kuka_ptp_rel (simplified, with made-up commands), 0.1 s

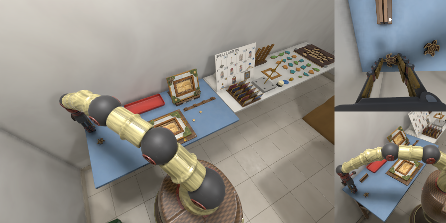R joints -27 56 19 47 0 58 -60, 736 355 23, -1 0 -100, -100 6 1, 47. Torso joints 268. Base. Camera 43 159 898, 49 -30 -81, -52 -86 1

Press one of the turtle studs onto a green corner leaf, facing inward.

PTP_REL {A1 0.01, A2 -0.12, A3 -0.19, A4 -0.04, A5 0.01, A6 0.38, A7 0.00}
GRIP(38.1)
